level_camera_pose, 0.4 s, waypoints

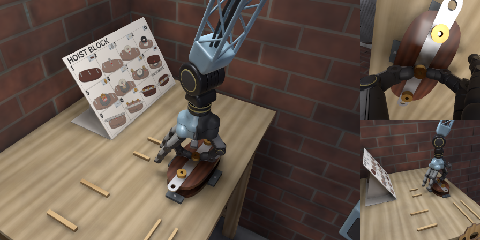R 56 633 613, 0 100 0, -98 0 21, 21, tips 0 -23 157, 30 106 171, 0 21 159, -30 106 171. Camera 688, 1 63 78, 100 -2 0
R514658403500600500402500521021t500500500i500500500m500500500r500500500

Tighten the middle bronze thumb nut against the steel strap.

R514658403500600500408500539006t500511495i500493504m500481491r500493504
